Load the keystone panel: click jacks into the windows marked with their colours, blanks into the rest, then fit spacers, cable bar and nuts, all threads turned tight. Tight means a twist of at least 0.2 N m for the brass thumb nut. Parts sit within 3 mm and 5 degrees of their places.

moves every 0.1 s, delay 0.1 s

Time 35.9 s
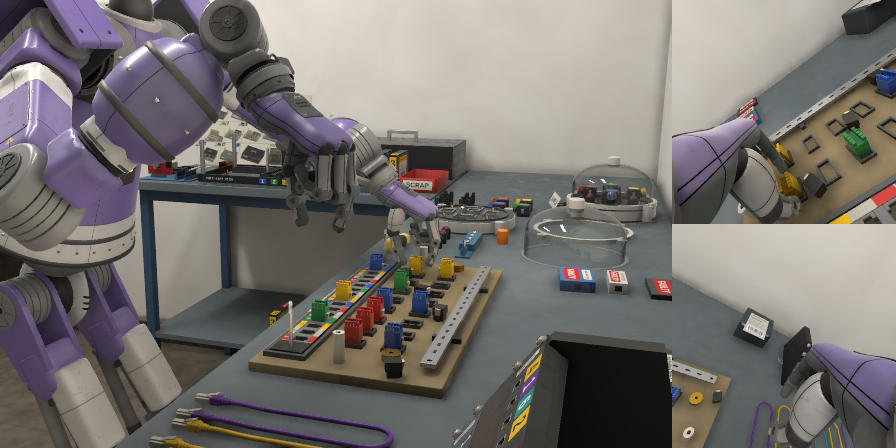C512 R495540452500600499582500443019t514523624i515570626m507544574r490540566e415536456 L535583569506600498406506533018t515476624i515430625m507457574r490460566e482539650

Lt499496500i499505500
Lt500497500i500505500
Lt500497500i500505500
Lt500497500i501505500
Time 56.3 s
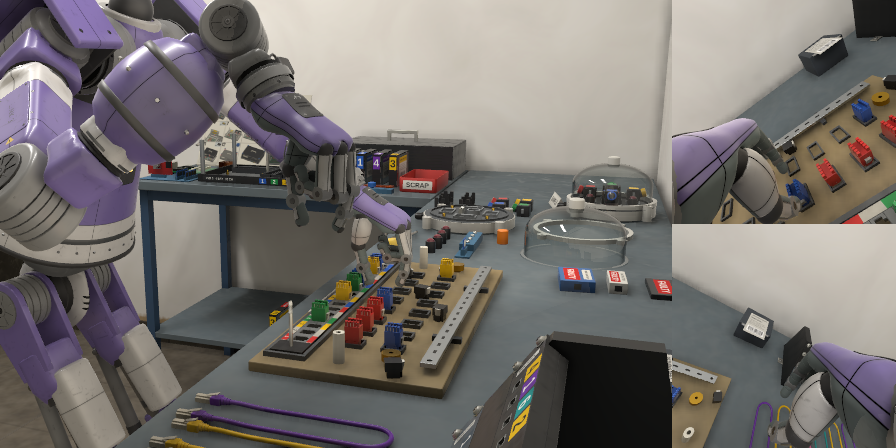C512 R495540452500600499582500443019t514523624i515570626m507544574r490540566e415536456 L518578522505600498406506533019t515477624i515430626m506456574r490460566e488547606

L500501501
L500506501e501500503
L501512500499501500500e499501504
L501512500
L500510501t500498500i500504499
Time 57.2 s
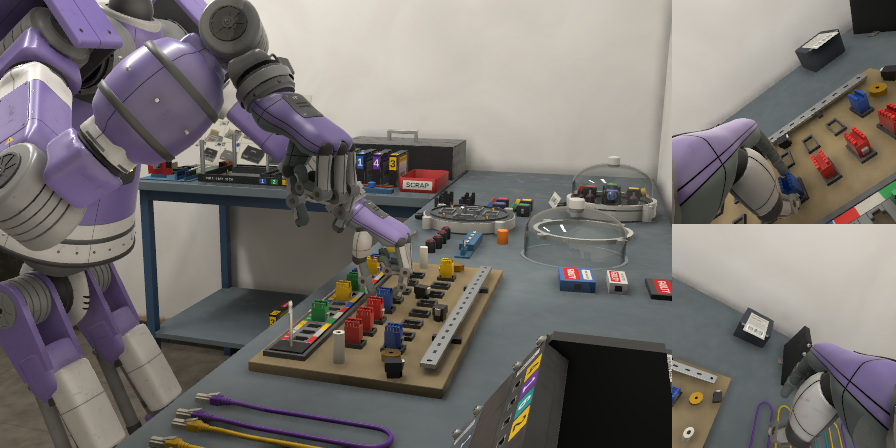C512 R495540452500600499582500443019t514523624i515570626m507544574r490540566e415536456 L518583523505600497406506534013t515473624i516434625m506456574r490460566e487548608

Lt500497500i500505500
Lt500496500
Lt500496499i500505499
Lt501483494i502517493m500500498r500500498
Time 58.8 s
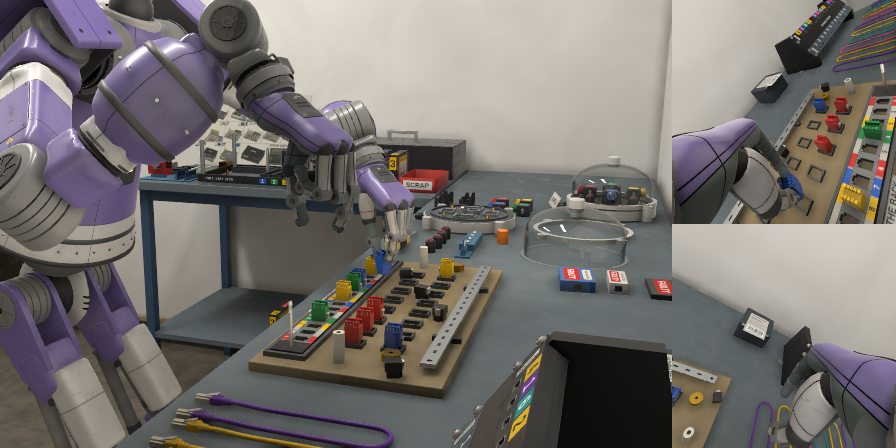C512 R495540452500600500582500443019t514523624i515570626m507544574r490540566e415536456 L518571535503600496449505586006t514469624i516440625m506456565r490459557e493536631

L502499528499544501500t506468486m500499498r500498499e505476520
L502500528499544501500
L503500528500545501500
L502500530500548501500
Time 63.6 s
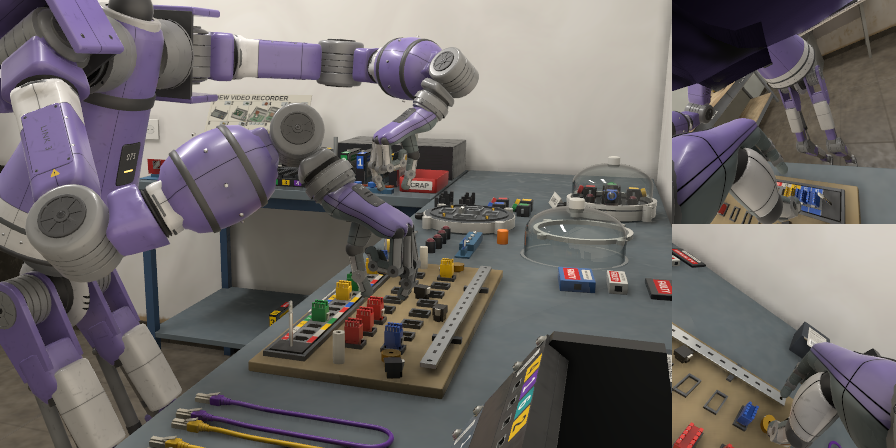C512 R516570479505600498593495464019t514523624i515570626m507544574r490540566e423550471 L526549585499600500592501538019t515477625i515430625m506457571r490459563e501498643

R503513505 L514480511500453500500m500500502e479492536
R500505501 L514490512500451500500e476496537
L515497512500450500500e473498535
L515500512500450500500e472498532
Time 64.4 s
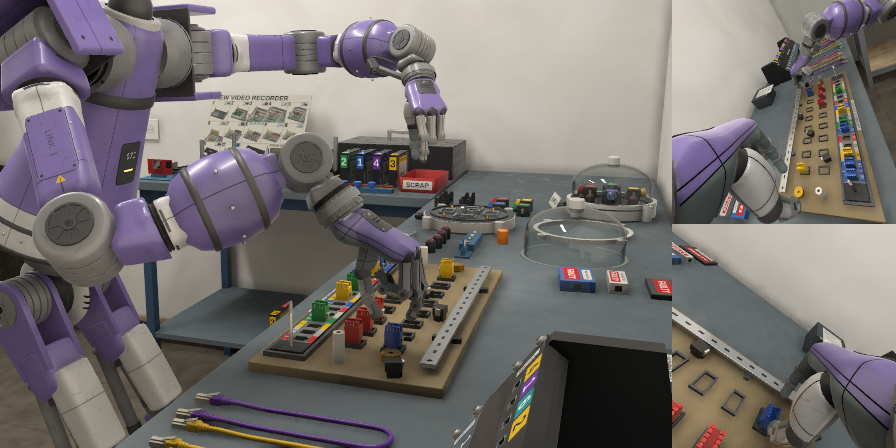C512 R518577483506600498594494467019t514523624i515570626m507544574r490540566e422552474 L539540595500600500472500596019t515477625i515430625m506457574r490460566e482493670

L513499510500455499500
L512500509500458500500
L512500508500461500500
L512500508500464500500
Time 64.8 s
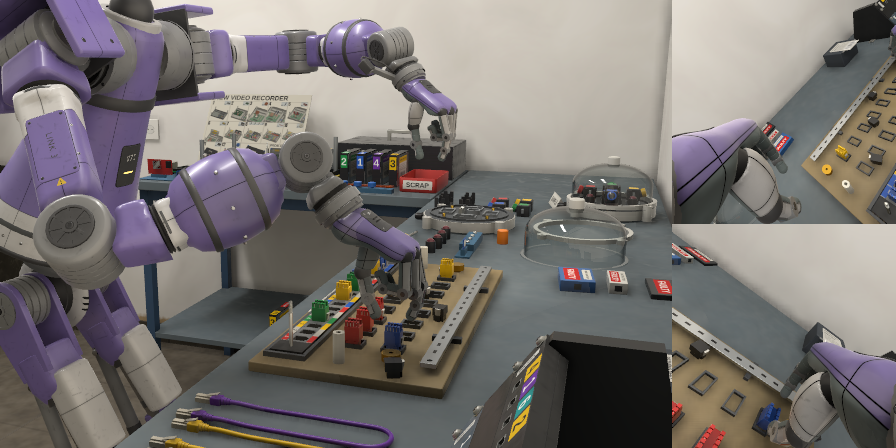C512 R518577483506600498594494467019t514523624i515570626m507544574r490540566e423553473 L545540600500600500418500557019t515477625i515430625m506457574r490460566e478493673

L510500507500469500500
L508500506500474500500e511495489
L504501503500485500500
hold
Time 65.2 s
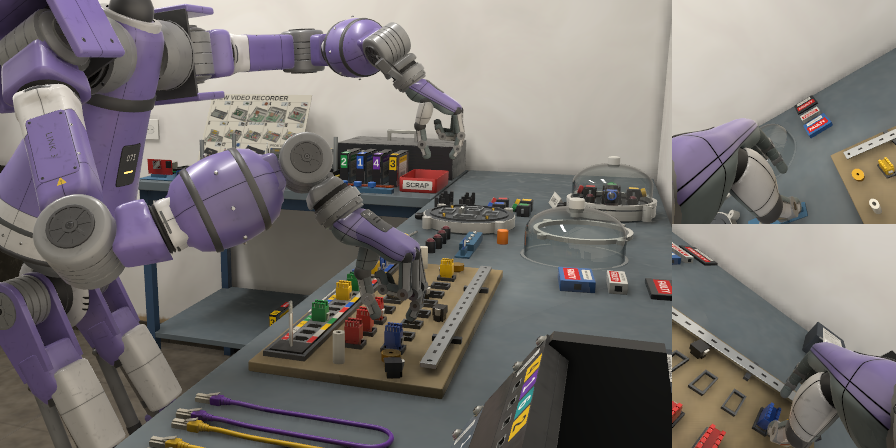C512 R518577483506600498594494467019t514523624i515570626m507544574r490540566e422552474 L549540603500600500401500513019t515477625i515430625m506457574r490460566e482492669

hold
hold
R501506500
R502512500500501501500
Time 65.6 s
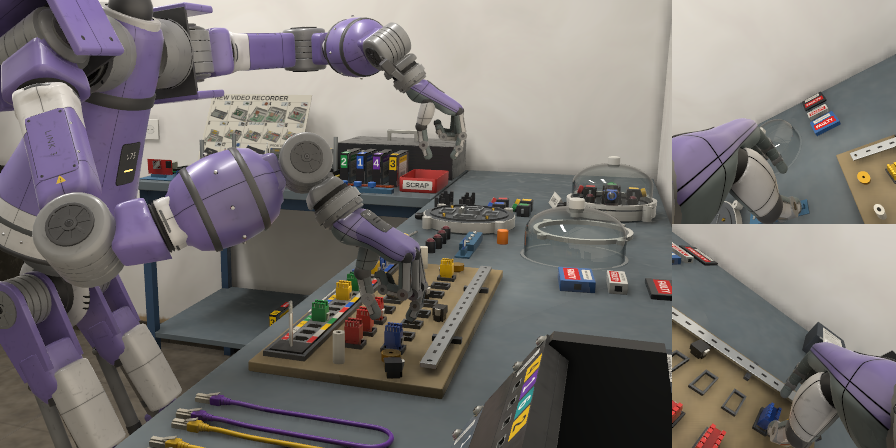C512 R518577483506600498594494467019t514523624i515570626m507544574r490540566e422552474 L549540603501600500400501509019t515477625i515430625m506457574r490460566e483492669

R501513500
R500510500t501501501i500496500
Rt501504501i500494500
R500501500i500494500
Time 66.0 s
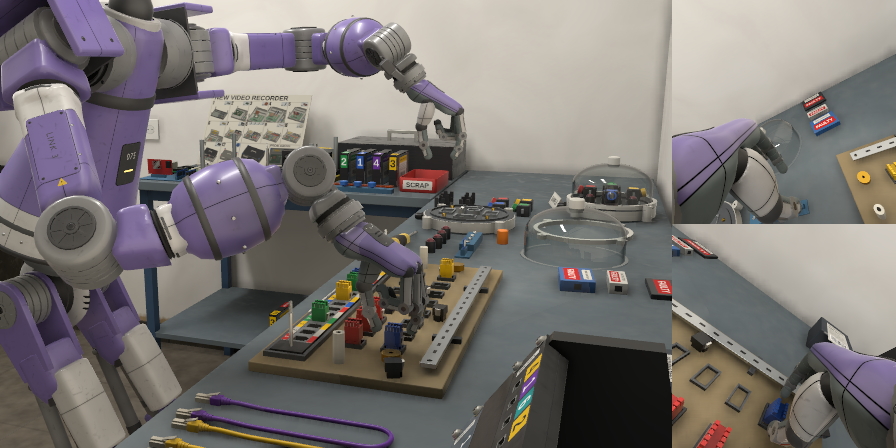C512 R519582483505600498594495466018t515523624i515569626m507544574r490540566e422553475 L549540603501600500400501509019t515477625i515430625m506457574r490460566e483492669

Rt500505500i500494500
Rt500506500i501494500
Ri501493500
Rt500502499i500497499
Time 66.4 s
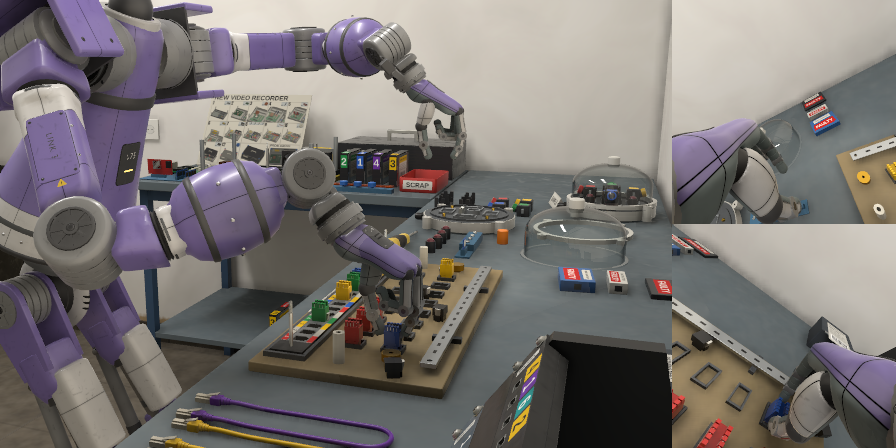C512 R519583483505600498594495466010t515528625i515562626m507544574r490540566e422553475 L549540603501600500400501509019t515477625i515430625m506457574r490460566e483492669

Rt501514495i502485494m500500499r500500499
Rt503527490i505474488m500500497r500500497
Rt504535485i507467483
R500498500m500500497r500500497
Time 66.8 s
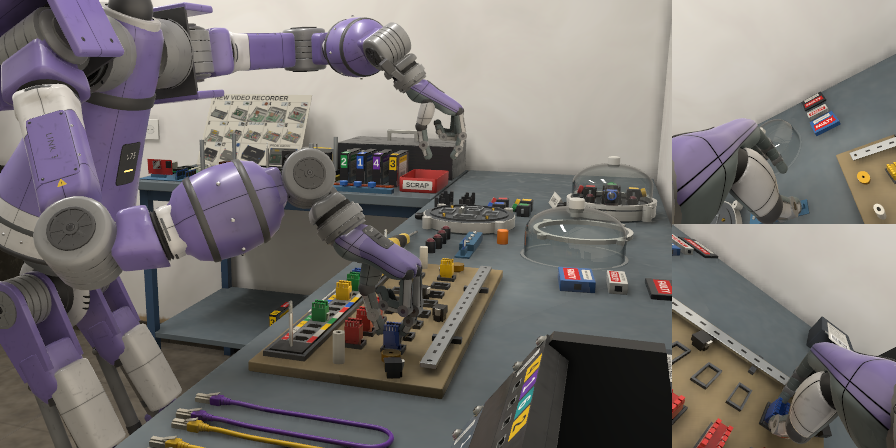C512 R519583483505600498594495466007t515529624i516559625m507544573r490540564e422553475 L549540603501600500400501509019t515477625i515430625m506457574r490460566e483492669

R500485500m500500497r500500497
R499471502t504534485m500500497
R495473512m500500497r500501497
R489481525
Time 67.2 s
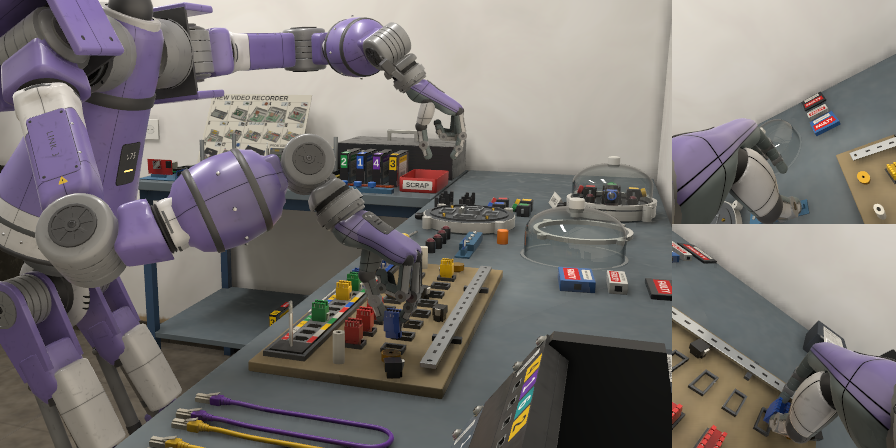C512 R518576483505600498594494466006t515530624i516559625m507544569r490540561e423552474 L549540603501600500400501509019t515477625i515430625m506457574r490460566e483492669

R484491537m500500497r500501497
R481498545e500510512
R479500550
R479500551500499500500m500500497r500501499
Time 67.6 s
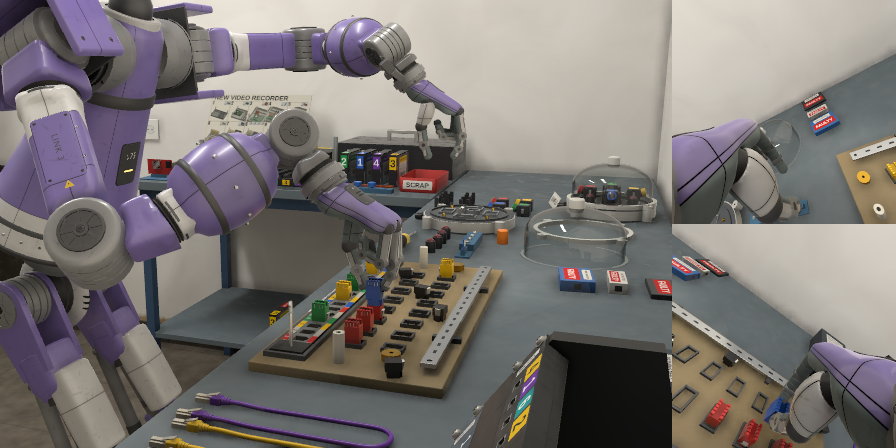C512 R512571498505600498594494466006t515530624i516560625m507544566r490541557e424555478 L549540603500600500400500509019t515477625i515430625m506457574r490460566e483492669

R479500550
R481502545
R486508533
R490516523
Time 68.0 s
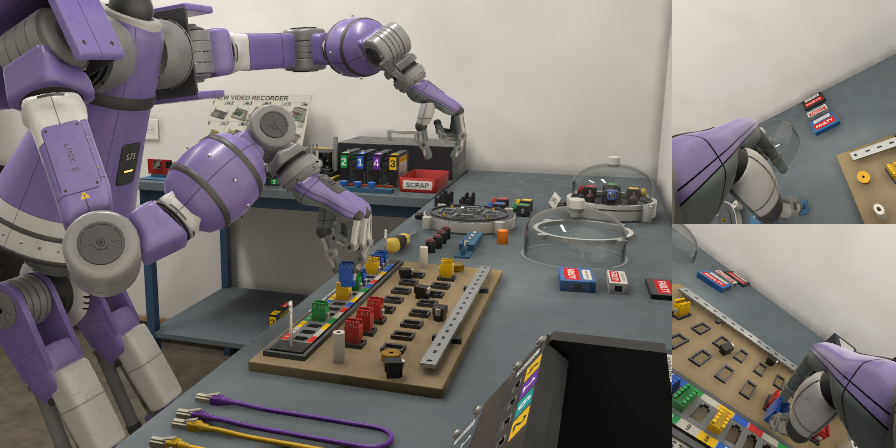C512 R503571519506600498594494467006t515530624i516560625m507544563r490542557e425560487 L549540603501600500400501509019t515477625i515430625m506457574r490460566e483492669

R495519511
R499518502
R500511499
R500505500
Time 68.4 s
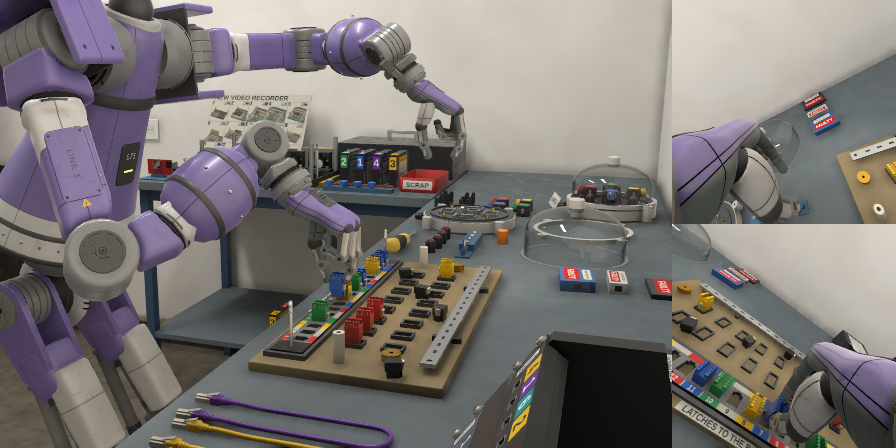C512 R501578525505600498594494467006t515530624i516560625m507544563r490542556e422563490 L549540603501600500400501509019t515477625i515430625m506457574r490460566e483492669

hold
hold
R501500499501500501500
R502501499
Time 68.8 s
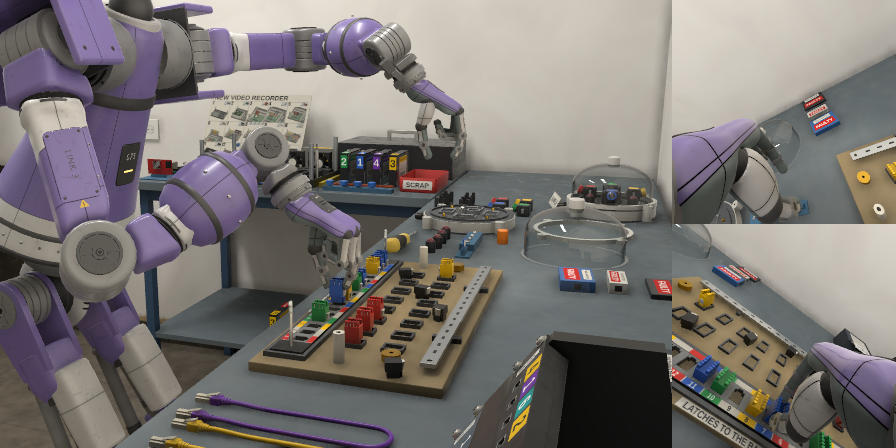C512 R501580525505600498594494467006t515530624i516560625m507544563r490542556e421563490 L549540603501600500400501509019t515477625i515430625m506457574r490460566e483492669

R502502500501501501500
R501503500
R500505500500500500500
R499508499
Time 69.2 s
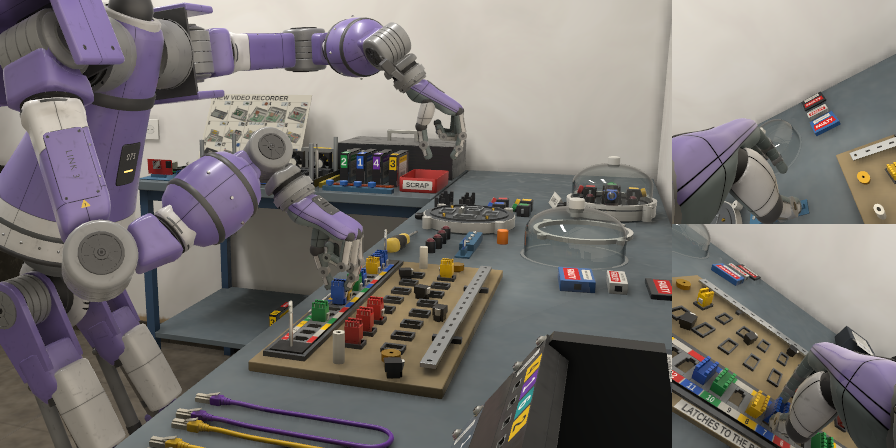C512 R501581525504600499594496466006t515530624i516560625m507544563r490542556e421563491 L549540603501600500400501509019t515477625i515430625m506457574r490460566e483492669

R500512499e495500496
R500516500
R500515499
hold
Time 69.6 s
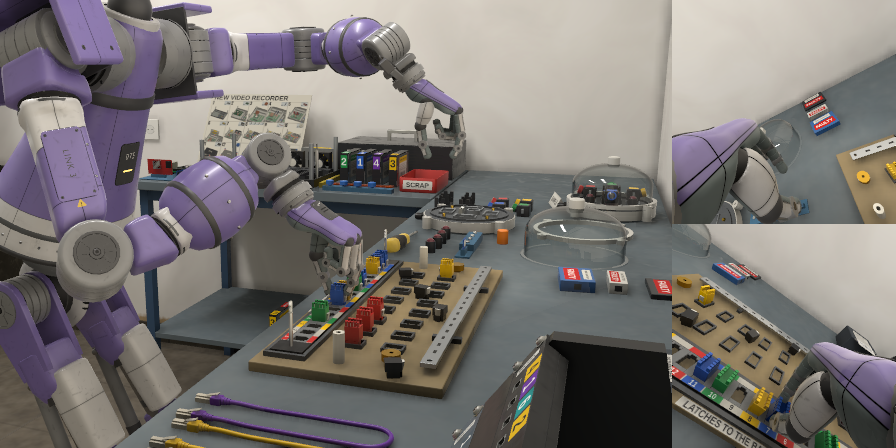C512 R501583525505600499594495466006t515530624i516559625m507544563r490542556e420563490 L549540603501600500400501509019t515477625i515430625m506457574r490460566e483492669

R500504499
R500498499
R501498500
hold
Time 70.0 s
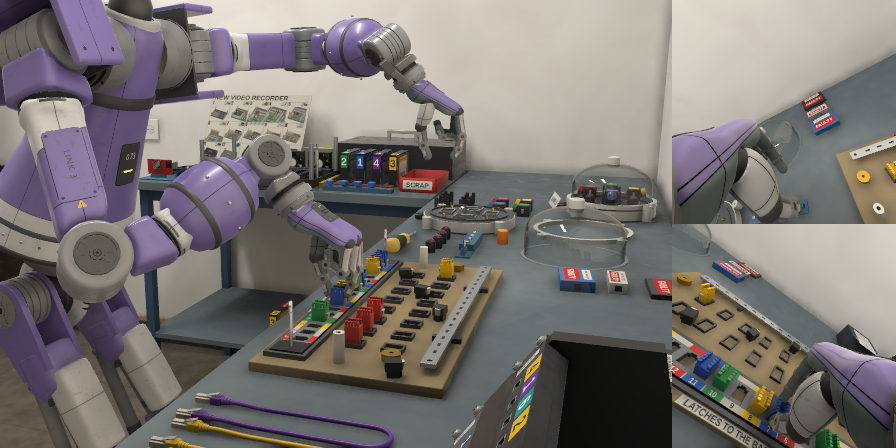C512 R501583525504600499594496466006t515530624i516559625m507544563r490542556e420563490 L549540603500600500400500509019t515477625i515430625m506457574r490460566e483492669

R500498500
hold
Rt503526490i505474488m500501500r500501499
Rt501509497i502491497m500501500r500500499
Rt500499500i500501500m500499500r500499500
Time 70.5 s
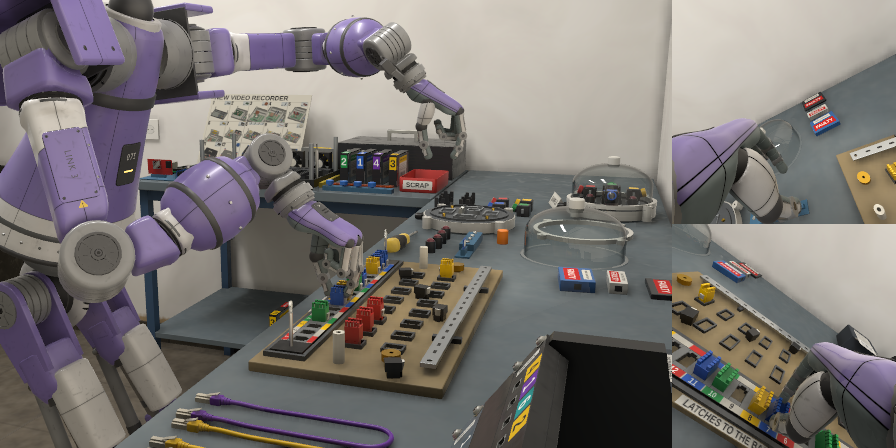C512 R501583525504600499594496466007t515530624i516560625m507545563r490543556e420563490 L549540603501600500400501509019t515477625i515430625m506457574r490460566e483492669

Rt500499500m500499500r500499501
R500499500t500499500i499502500r500500501
Rt500499500i499502500
Rt500496500i499506500m500500502r500500501 L500500500
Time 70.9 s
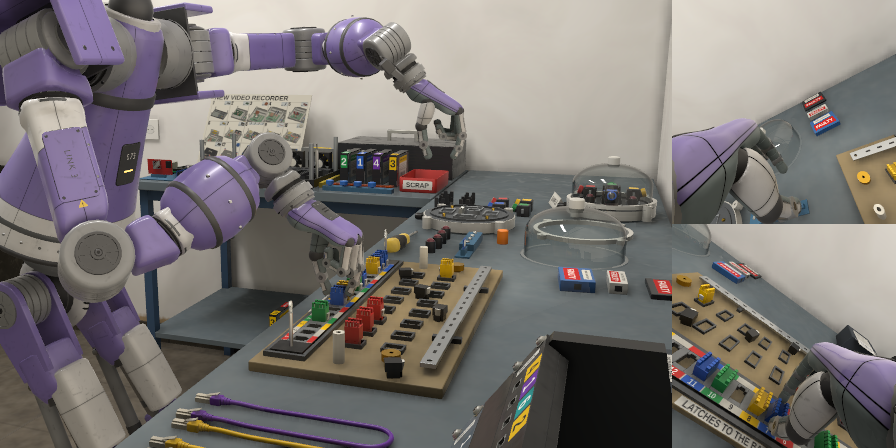C512 R501582525504600499594496466011t515527624i515562626m507544563r490542557e420563490 L549540603501600500400501509019t515477625i515430625m506457574r490460566e483492669

Rt500493500i500508500r500499505
Rt500496500m500499506r500499505
Rt500499500m499500506r500499506
R500498500m499500506r500499505
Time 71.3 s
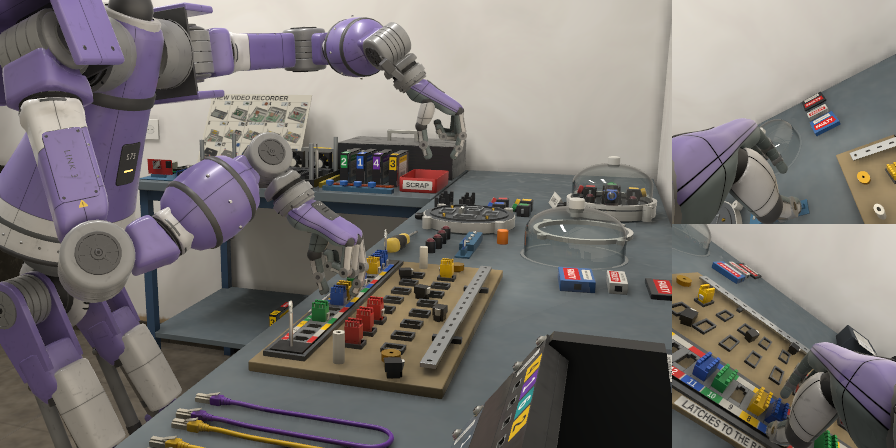C512 R501582525504600499594496466019t515522624i515570626m507543567r490541561e420563490 L549540603500600500400501509019t515477625i515430625m506457574r490460566e483492669

R500487499m500500505
R503477497
R513478486m500500502r500500501
R524485473499499499500m500501501
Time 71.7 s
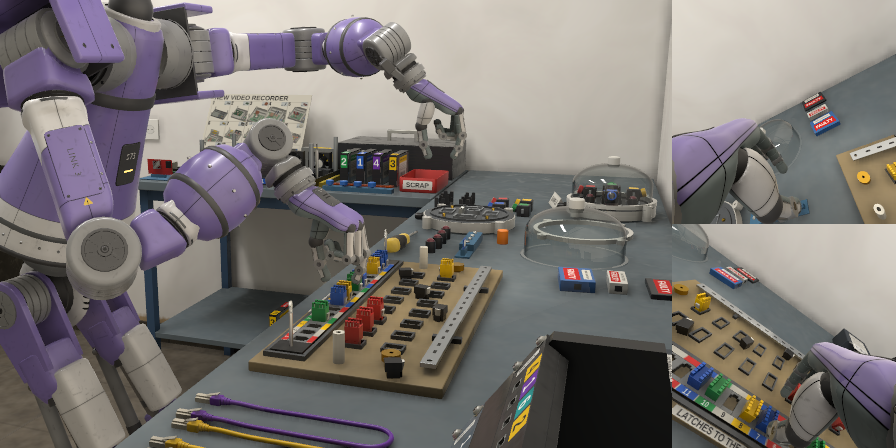C512 R502576524504600499594496467019t515523624i515571626m507543573r490540566e423562490 L549540603501600500400501509019t515477625i515430625m506457574r490460566e483492669

R529496468
R526506471500499499500
R516510482e500495490
R505510493
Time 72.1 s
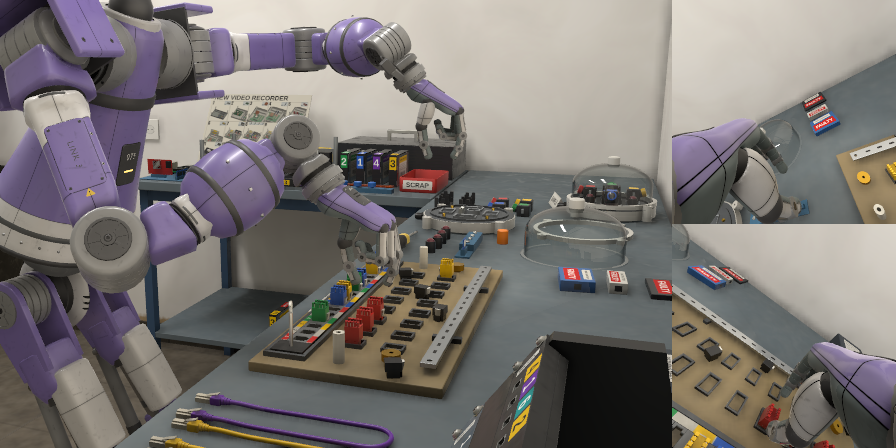C512 R514575511505600499594495468019t515523624i515571626m507544574r490540566e427558486 L549540603501600500400501509019t515477625i515430625m506457574r490460566e483492669

R500506500
hold
hold
hold
R500507500499500500500
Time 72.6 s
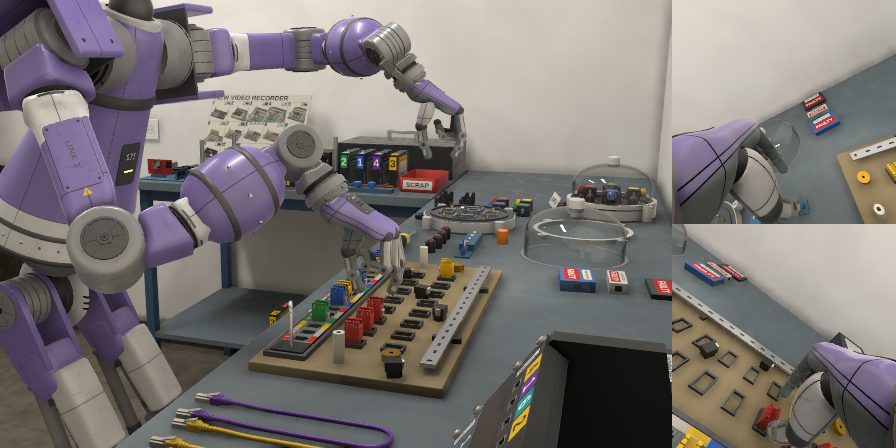C512 R514577511505600498595494468019t515523624i515571626m507544574r490540566e427558484 L549540603501600500400501509019t515477625i515430625m506457574r490460566e483492669

R500513501499501500500
R500513501
R500510501
R500506500
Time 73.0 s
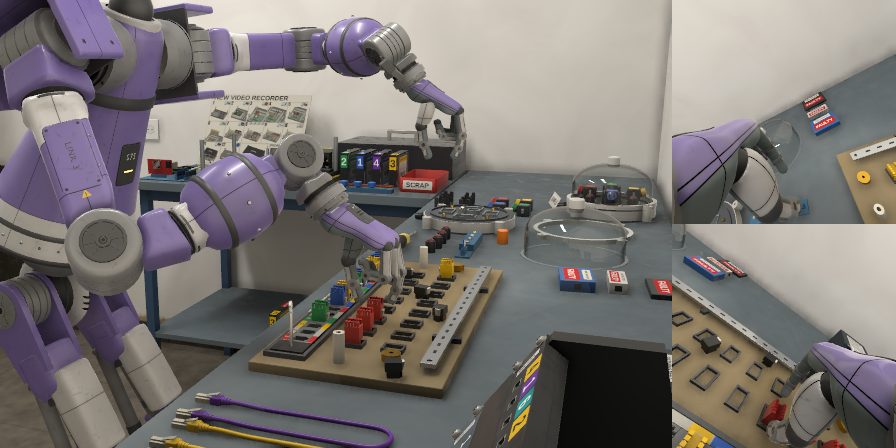C512 R514581511505600498594494467019t515523624i515571626m507544574r490540566e425559485 L549540603501600500400501509019t515477625i515430625m506457574r490460566e483492669

hold
hold
Rt500503500i500497500
Rt500505500i500494500
hold
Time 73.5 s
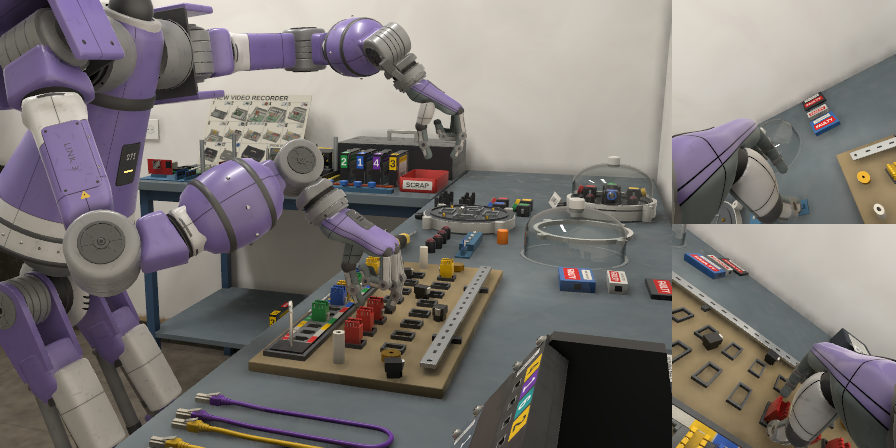C512 R514583511506600498594494467017t515524624i515569626m507544574r490540566e425559485 L549540603501600500400501509019t515477625i515430625m506457574r490460566e483492669

Rt500504500i500494500
Rt500504500i500494500
Rt500504500i500494500
Rt500499500i500497500
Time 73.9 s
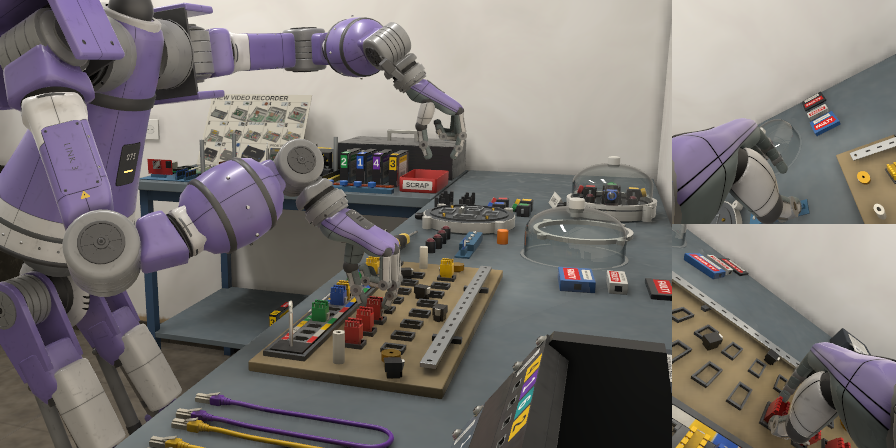C512 R514583511506600498594494467009t515529624i515563626m507544574r490540566e425559485 L549540603501600500400501509019t515477625i515430625m506457574r490460566e483492669

Rt501512496i502486495m500500499r500500499
Rt503525491i505475489m500500497r500500497
Rt504535485i507468483
R500498500m500500497r500500497
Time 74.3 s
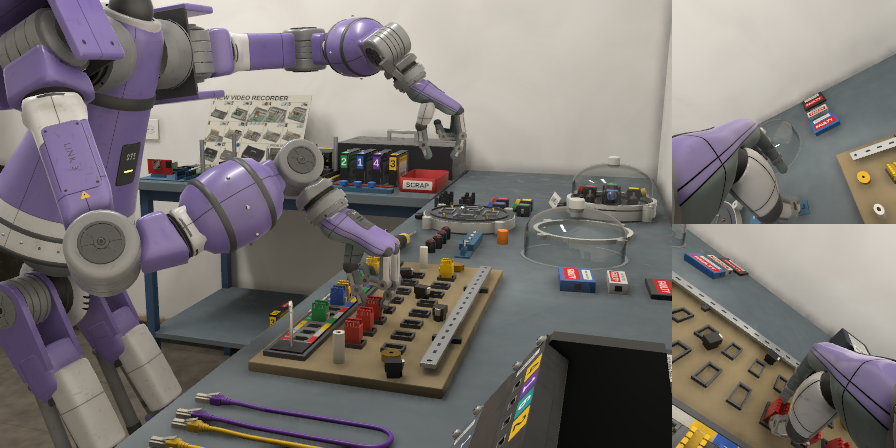C512 R514583511505600498594494467007t515529624i516559625m507544572r490540564e425559485 L549540603501600500400501509019t515477625i515430625m506457574r490460566e483492669

R500484500t504535485m500500497r500500497
R497470502m500500497
R482472510m500500497r500500497
R467483518500499500500
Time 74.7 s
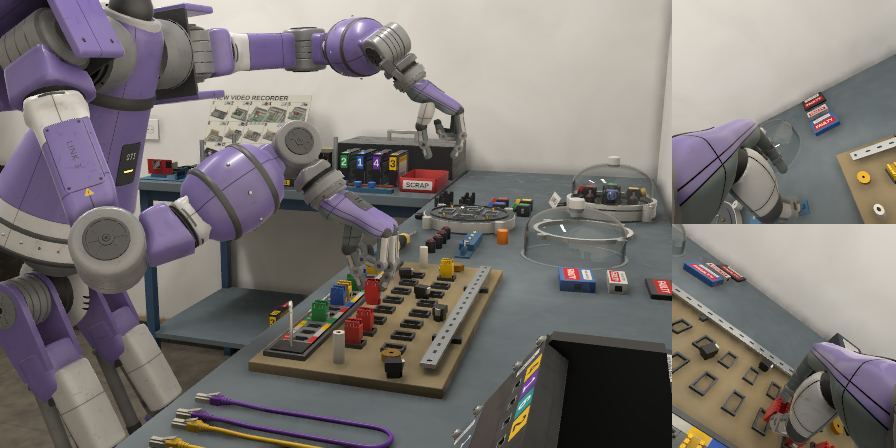C512 R513575512506600498594494467007t515530624i516559625m507544569r490540561e427558485 L549540603501600500400501509019t515477625i515430625m506457574r490460566e483492669

R464500518m500500497r500501497
R470513515
R483519509i506469484m500500497r500501498e482506499
R495519503
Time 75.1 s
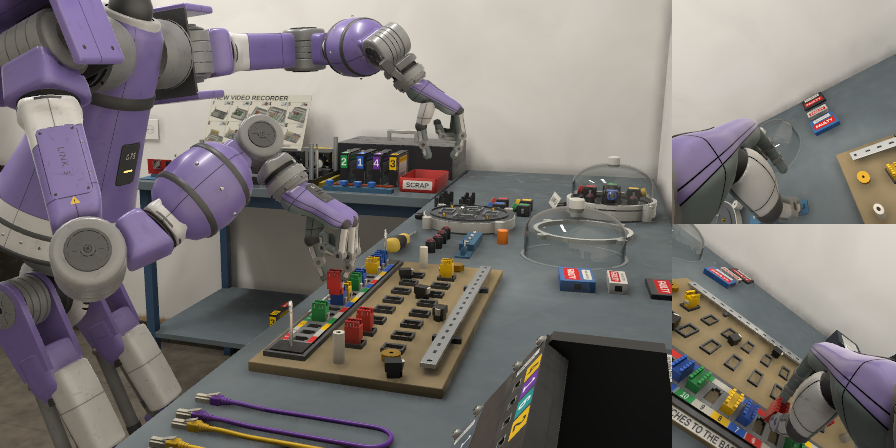C512 R499576519506600498595494468007t515530624i516559625m507544565r490541558e420561486 L549540603500600500400501509019t515477625i515430625m506457574r490460566e483492669

R500512500m500501498r500501499
R500504500
hold
hold
R501501499501502502500
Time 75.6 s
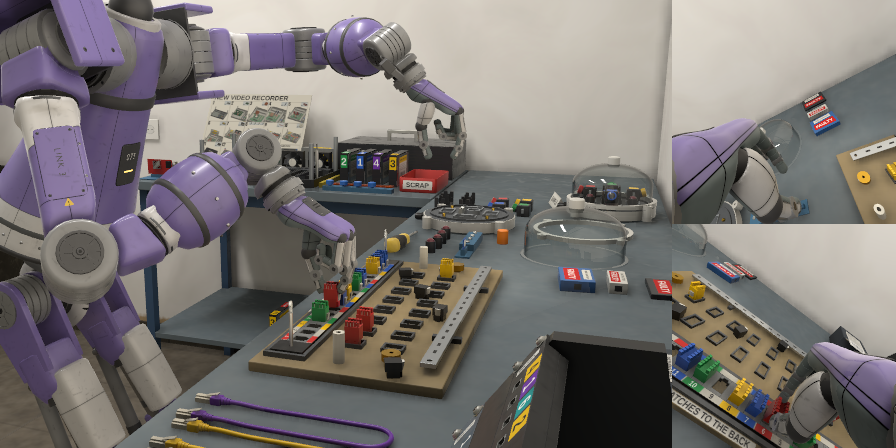C512 R498580519506600498595494468007t515530624i516559625m507545563r490542556e417562485 L549540603501600500400501509019t515477625i515430625m506457574r490460566e483492669

R501502499501504503500
R501502499
R501503500
R500505500
